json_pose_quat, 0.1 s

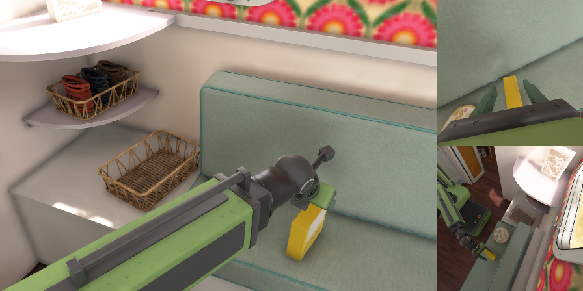R 695 -285 210, 65 -16 -74, -25 -97 -1, 67. Camera -13 -311 836, 76 30 -58, 38 -92 2
{"arm": {"position": [0.695, -0.285, 0.210], "rotation": [0.042, 0.925, -0.117, 0.359], "gripper": 0.067}}

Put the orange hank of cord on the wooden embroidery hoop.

{"arm": {"position": [0.700, -0.272, 0.211], "rotation": [0.034, 0.925, -0.102, 0.365]}}
